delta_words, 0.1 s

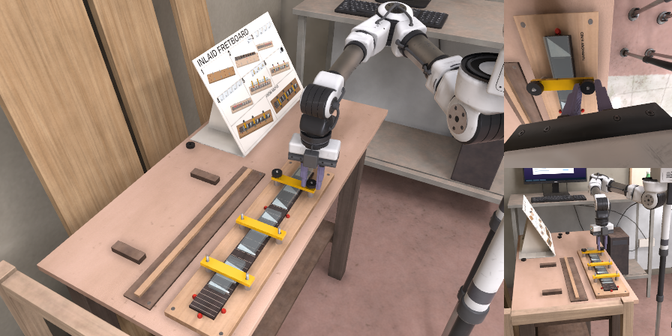R 132 691 819, 0 100 0, 95 0 -32, 25. Base. Camera 753, -1 62 79, 100 2 0

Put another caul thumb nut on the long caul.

R down 1 tipaway 0 open 15
